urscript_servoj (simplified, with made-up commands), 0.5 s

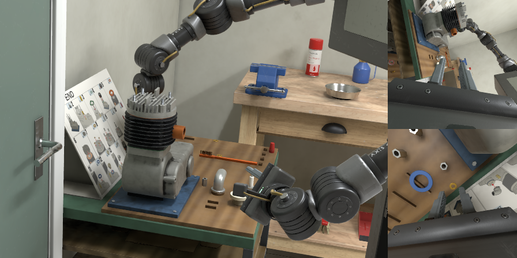R joints 68 34 -111 48 -53 7 -7, 563 -436 860, 0 1 -100, 89 47 0, 30. L joints 55 45 -96 64 3 67 -69, 536 224 1031, 1 -100 -9, -53 -8 84, 30. Torso joints 932. Base. Camera 1110 1360 1542, -35 -89 -31, -94 34 8
right: servoj([1.1825, 0.5938, -1.9372, 0.8462, -0.9176, 0.1226, -0.1305])
right: rq_move(186)
left: servoj([0.9522, 0.7823, -1.6841, 1.1244, 0.0462, 1.1667, -1.2121])
left: rq_move(186)
set_torso([0.932])
set_base([0.000, 0.000, 0.0000])

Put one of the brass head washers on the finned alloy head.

right: servoj([1.1708, 0.5808, -1.9391, 0.8199, -0.9075, 0.1311, -0.1366])
set_base([0.000, 0.000, 0.0002])
